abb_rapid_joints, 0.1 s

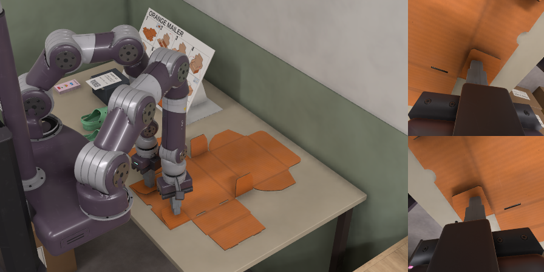R joints -23 54 14 118 1 -6 -55, 336 -74 23, 1 0 -100, 97 -24 1, 0. L joints -22 39 41 100 11 0 -68, 338 76 23, 1 0 -100, -98 -21 0, 0. Torso joints 793. Base. Camera -444 -1255 1349, 48 64 -60, 80 -60 0
T_ROB_R: MoveAbsJ [-22.6,53.8,13.8,118.0,1.0,-6.2,-54.6], vmax, fine, tool0;
T_ROB_R: g_MoveTo 0.0;
T_ROB_L: MoveAbsJ [-22.1,38.5,40.8,99.9,11.5,0.4,-67.5], vmax, fine, tool0;
T_ROB_L: g_MoveTo 0.0;
Set_torso [793.3];
Set_base [0.0,0.0,0.0];

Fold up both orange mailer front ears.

T_ROB_R: MoveAbsJ [-22.3,51.4,13.5,119.8,2.7,-4.9,-56.6], vmax, fine, tool0;
T_ROB_L: MoveAbsJ [-21.7,38.5,36.3,104.8,10.5,0.1,-67.1], vmax, fine, tool0;
T_ROB_L: g_MoveTo 0.2;
Set_torso [792.5];
